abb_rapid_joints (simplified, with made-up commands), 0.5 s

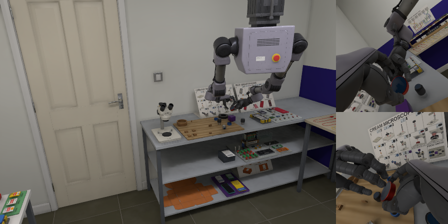R joints 26 -7 48 56 -55 -13, 549 -4 936, -24 79 -56, 97 20 -13, 28, tips 15 18 124, 23 76 126, 5 45 63, -12 43 56, -28 40 51. L joints 23 -3 60 70 -71 -90, 537 25 969, 14 -55 -82, -25 79 -56, 64, tips 15 -7 124, 24 -86 125, 5 -86 125, -11 -40 66, -27 -38 59. Torso joints 762. Base. Camera -1488 572 1639, 94 0 -33, -2 -100 -5
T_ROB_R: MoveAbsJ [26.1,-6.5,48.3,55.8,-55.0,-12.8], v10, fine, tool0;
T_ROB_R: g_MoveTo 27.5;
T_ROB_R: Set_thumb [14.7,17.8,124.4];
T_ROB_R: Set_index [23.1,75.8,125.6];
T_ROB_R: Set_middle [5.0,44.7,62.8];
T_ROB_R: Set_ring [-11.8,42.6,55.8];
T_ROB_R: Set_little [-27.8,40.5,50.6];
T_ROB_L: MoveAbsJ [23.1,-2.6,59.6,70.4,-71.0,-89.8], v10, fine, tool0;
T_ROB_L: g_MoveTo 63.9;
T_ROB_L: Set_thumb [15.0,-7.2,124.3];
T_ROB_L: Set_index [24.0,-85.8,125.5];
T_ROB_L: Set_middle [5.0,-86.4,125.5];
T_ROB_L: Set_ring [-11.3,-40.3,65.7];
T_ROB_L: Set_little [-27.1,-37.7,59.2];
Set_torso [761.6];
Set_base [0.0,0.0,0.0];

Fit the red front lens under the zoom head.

T_ROB_R: MoveAbsJ [26.1,-6.5,48.4,55.7,-54.9,-12.8], v10, fine, tool0;
T_ROB_R: g_MoveTo 12.1;
T_ROB_R: Set_thumb [17.8,35.7,121.3];
T_ROB_R: Set_index [22.1,59.3,122.2];
T_ROB_R: Set_middle [5.0,44.8,62.7];
T_ROB_R: Set_ring [-11.6,42.7,55.7];
T_ROB_R: Set_little [-27.4,39.8,51.3];
T_ROB_L: MoveAbsJ [22.1,-2.1,62.4,70.4,-72.0,-88.0], v30, fine, tool0;
T_ROB_L: g_MoveTo 64.4;
T_ROB_L: Set_thumb [14.9,-7.3,124.3];
T_ROB_L: Set_index [24.1,-85.7,125.5];
T_ROB_L: Set_middle [5.0,-86.6,125.5];
T_ROB_L: Set_ring [-11.6,-40.6,65.1];
T_ROB_L: Set_little [-27.1,-37.7,59.3];
Set_base [0.1,0.1,0.0];
